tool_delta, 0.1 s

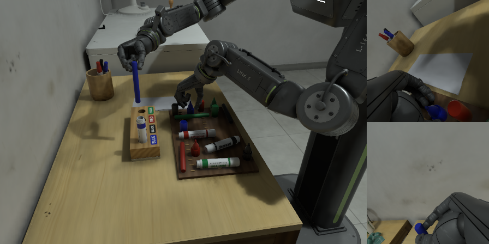R -121 234 616, 25 34 -91, -96 0 -26, 2, tips 14 29 105, 14 50 105, 6 38 53, -9 36 47, -18 35 42. L 15 405 732, 1 100 -1, 89 -1 -45, 28, tips 12 -19 104, 20 -60 106, 5 -60 105, -9 -34 55, -18 -33 50. Base. Camera 1195, -1 54 84, 100 1 0

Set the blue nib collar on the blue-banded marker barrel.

R500500500500500500498t501510497i501491497r500500500l501499501 L500500511500500500501t500500500i500501500r500500500l500500500 B500500500
